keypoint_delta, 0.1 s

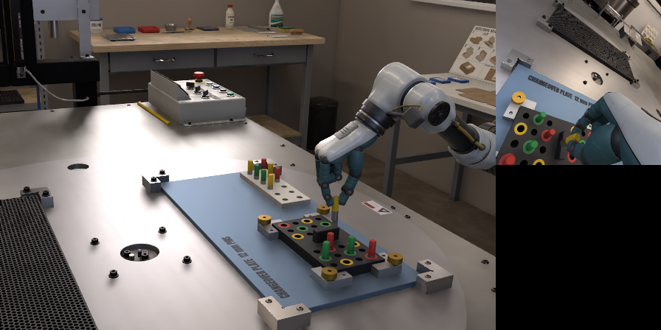R 170 414 1017, 0 100 0, -98 0 -20, 0, tips 15 36 124, 17 57 126, 7 45 62, -10 42 56, -22 42 51. Base. Camera 533, 1 33 94, 100 -4 0

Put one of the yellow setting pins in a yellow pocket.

R512504448496501498504501500t501511497i502488496m500500501r500499501l501500500 B500500500
